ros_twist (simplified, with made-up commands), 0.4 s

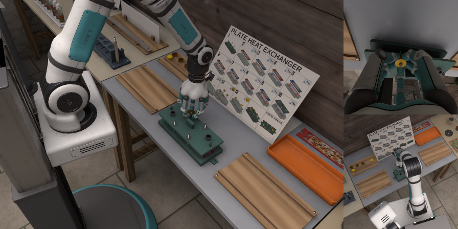R 477 -9 82, -9 -9 -99, -51 -85 12, 21, tips 0 -18 145, 18 -5 145, 11 15 146, -12 15 146, -18 -6 146. Base. Camera 50 -701 886, 31 63 -71, 90 -43 2

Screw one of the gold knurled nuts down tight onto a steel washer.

twist: {linear: {x: -0.002, y: 0.000, z: 0.007}, angular: {x: -0.13, y: -0.13, z: -1.35}}
gripper: {position: 0.006}
thumb: {thumb_x: 0.000, thumb_y: -0.027, thumb_z: 0.018}
index: {index_x: 0.034, index_y: -0.007, index_z: 0.021}
middle: {middle_x: 0.022, middle_y: 0.024, middle_z: 0.018}
ring: {ring_x: -0.025, ring_y: 0.028, ring_z: 0.027}
little: {little_x: -0.040, little_y: -0.004, little_z: 0.030}
cmd_vel: {linear: {x: 0.000, y: 0.000}, angular: {z: 0.000}}
